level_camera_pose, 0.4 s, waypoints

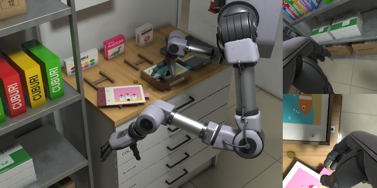R 66 1127 1676, -78 62 -9, 61 79 7, 18, tips 15 30 124, 22 63 126, 5 63 126, -11 40 66, -27 37 60. L -73 1060 1073, 0 100 0, 98 0 -21, 96, tips 15 12 123, 26 -105 124, 5 -106 125, -16 -106 122, -40 -102 103. Base. Camera 1239, 0 59 81, 100 0 0
R516782669422562491561579507018t500500500i500500500m500500500r500500500l500500500 L482765518500600500598500479096t500500500i500500500m500500500r500500500l500500500 B500500500

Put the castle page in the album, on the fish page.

R516782669422561491561579507019i500501500r500500499l500500499 L482765519 B500527512
